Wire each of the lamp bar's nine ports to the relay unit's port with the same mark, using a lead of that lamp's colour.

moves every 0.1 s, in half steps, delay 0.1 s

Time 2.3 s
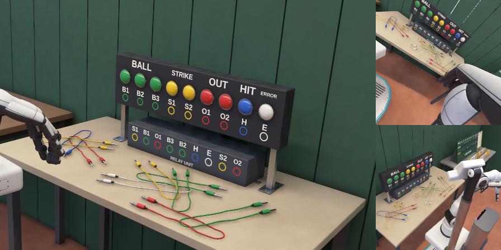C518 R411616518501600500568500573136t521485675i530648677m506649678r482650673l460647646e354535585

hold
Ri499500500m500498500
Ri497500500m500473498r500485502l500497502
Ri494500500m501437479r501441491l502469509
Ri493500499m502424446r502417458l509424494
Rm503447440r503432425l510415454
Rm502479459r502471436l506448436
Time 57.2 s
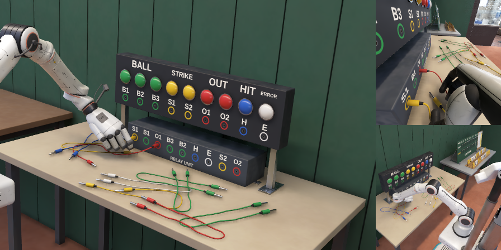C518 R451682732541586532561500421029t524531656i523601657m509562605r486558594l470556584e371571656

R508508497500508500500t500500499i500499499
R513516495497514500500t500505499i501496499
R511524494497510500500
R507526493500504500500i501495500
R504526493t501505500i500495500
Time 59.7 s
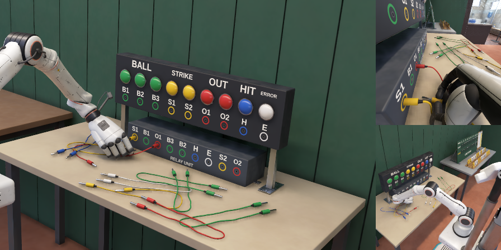C518 R453690731543586528555500417000t525550654i529577656m509561596r486557586l470557577e374578660

hold
Rt503517492i491487492m500501496r499501496l500501497
hold
Ri495484491m500502498r499502498l500501498
R498504496
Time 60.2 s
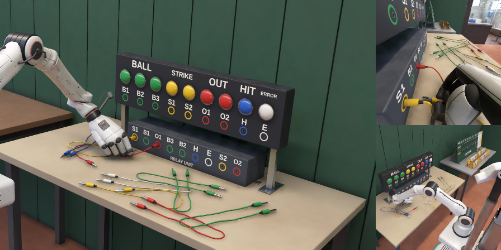C518 R453690731543586528555500417000t523551654i526577657m510563590r486559581l469559573e374578660

R499496499t503516493i502483490m500501499r500502499
R499486499
R499470499i498483490r500501499
R501462499t504512495i503487493r500501499
R501468499
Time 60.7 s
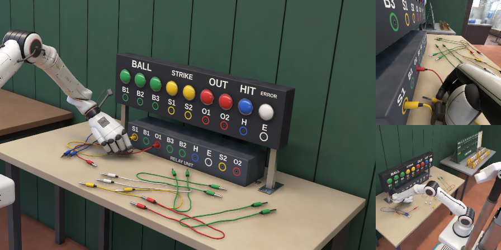C518 R453686730543586528555500417000t522550654i526577658m510564589r486561580l469559572e373576659

R500480497t503509497i502491495
R499490499
hold
R500500500
hold
R498498496501504499500
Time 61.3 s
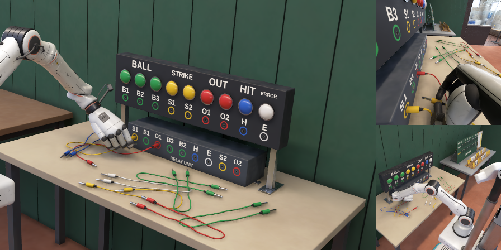C518 R453682730543586528555500417000t523550655i527577658m510564589r486561579l469559572e373573657

R494490489503512500500
R487482479506520500500
R482472469508530497500i502490495
R478468460510540496500
R473464450510550496500t503511495i502489493
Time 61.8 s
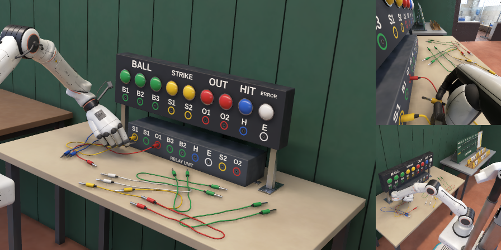C518 R451678726548584525542503409000t523550655i527577658m510564589r486561579l469559572e372572656

R467468441508556497500t503513494i502487492
R465478439507558498500t503515493i502486491
R462490436504558498500t503517492i501484490
R457502432500560503500t503518491i500483489
R456512430494560506500
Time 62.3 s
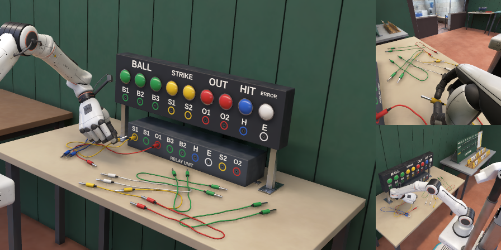C518 R442671710558582505494510401000t523550655i531576658m510564589r486561579l469559572e371570655

R456518430490558510500t504518491
R454522432488556513500
R456522436486556514500
R457524440485556516500
R462524447483554517500
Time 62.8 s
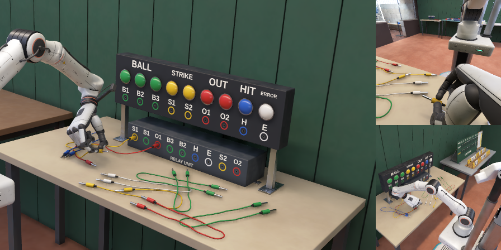C518 R429676690544585470443500418000t524550655i526577658m510564589r486561579l469559572e378576657

R471526458486548517500
R481532474490536513500
R490536485493524510500
R496538490
R500532494t502515493i503485491
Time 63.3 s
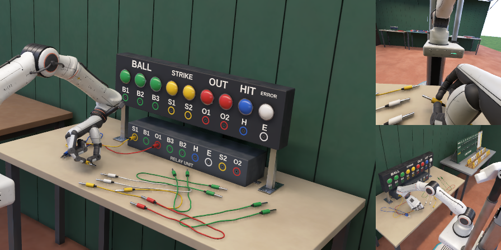C518 R420683680517584449418483445000t524550655i526577658m510564589r486561579l469559572e388587657

R500518497
hold
Rt502514493i503487492
Rt502509496i502491495
Rt501509496
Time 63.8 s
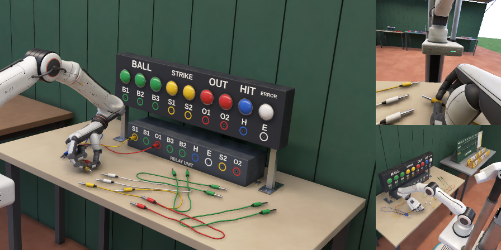C518 R420688680516584449418482446000t524550655i526577658m510564589r486561579l469559572e389590658

R499502499t500505498i500495497
R499506499500502500500t500501500i500499500
R500506500t500499500i500501500
R500504500t500498500i500502500
Rt500497500i500503500
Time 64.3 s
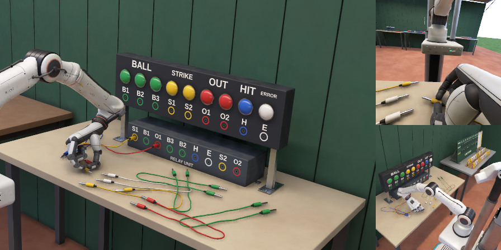C518 R420688680515584448417482447000t523549656i526577659m510564589r486561579l469559572e389591658

R500502497t500497500i500503500
Rt501491500i499510499m500499506r500497504l501498505
Rt501493499i499510498m500499508r500496505l500498504
Ri499507499m499499508r500497509l501498508
Rm499500508r500499507l500499505
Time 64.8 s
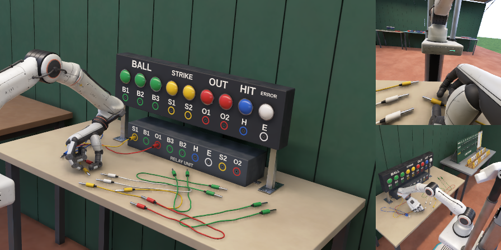C518 R420689679515584448417482447014t524540655i525589657m509563595r486558584l469557576e389591658

Rm500499508r500499505
Rm500500503r500500503l500500502
Rt500501500m500500503r500500503l501500502
R499490499m500500502r500500503l501500502
R499472499l501500502
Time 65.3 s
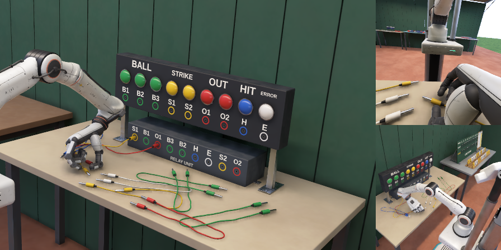C518 R420689679515584448417482447014t524540655i525590657m509562604r486557592l469556582e389590658

R500456500503498503500t500501500m500500501
R503448500507498507500t500502500l500499502
R504456498516498518500t500503500
R510476498526494530500
R516490498535490539500
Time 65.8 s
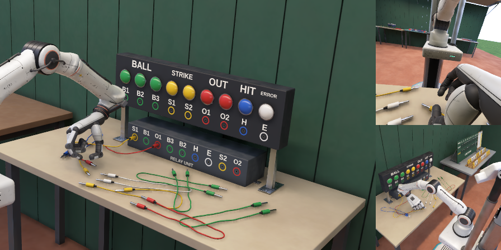C518 R420678680510589455419481444012t524542655i525590657m509562605r486557593l470555585e389582654

R518494498541490539500
R520494497543488536500
R521492498545486531500
R523492499546486527500
R524490501547484526500
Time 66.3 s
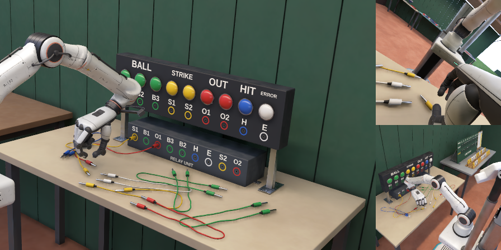C518 R424676682481598491434480427011t524543655i525590657m509562605r486557593l469555585e395575645

R527490501550482523500
R528490502550482517500
R527492501550482514500
R530490501553480511500
R531490499554480507500
